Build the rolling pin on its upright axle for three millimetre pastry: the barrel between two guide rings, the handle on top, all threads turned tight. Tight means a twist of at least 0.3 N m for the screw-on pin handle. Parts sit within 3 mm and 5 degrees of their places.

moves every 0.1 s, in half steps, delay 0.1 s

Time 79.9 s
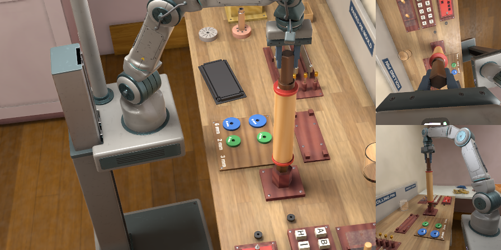C544 R550753568500600500401500514031e474722602

R500500500500608500500
R500500500500610500500
R500500500500612500500
R500500500499612502500
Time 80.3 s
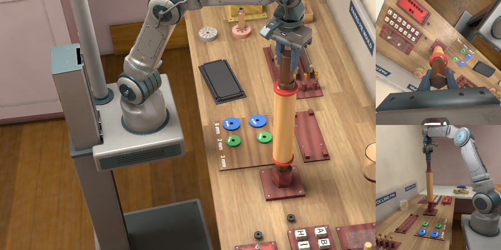C544 R550753568500600501439500579031e474722604

R500500500499610502500
R499500502499610502500
R497500501499612502500
R497500501499612502500e501500503
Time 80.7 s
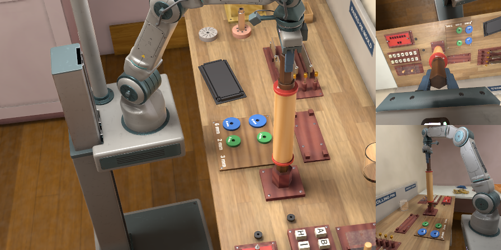C544 R550753568500600500514500599031e475722606

R498500499499610502500
R498500499499610502500
R500500500499612502500
R499500502499612502500
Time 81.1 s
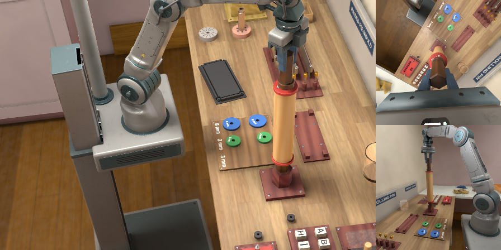C544 R550754568501600500581500559031e476721607

R497500501500610500500
R498500499500610500500
R500500500502612501500
R500500500502612501500
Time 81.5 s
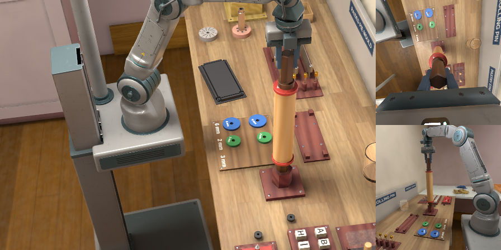C544 R550754568501600500599499483031e476721609

R499500502500610500500
R499500502500610500500
R499500502502612501500
R500500500502612501500
